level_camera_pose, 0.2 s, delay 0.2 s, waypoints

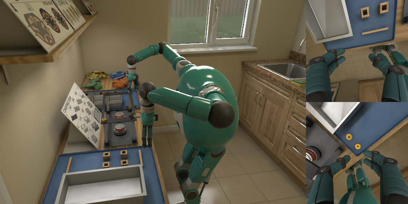R -155 636 1515, 0 100 -1, 51 1 86, 31, tips 0 -25 146, 12 24 147, -12 23 147. L -27 576 811, 0 100 -1, 10 1 100, 57, tips 0 38 145, 12 -37 147, -12 -37 147. Base. Camera 775, -1 43 90, 100 1 0
R461659629500600499551501586031t500500500i500500500m500500500 L493644453500600499510501600057t500500500i500500500m500500500 B500500500

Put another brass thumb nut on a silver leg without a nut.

R461673629499600499551501586032 L493644453500600499510501600058i500499500m500499500
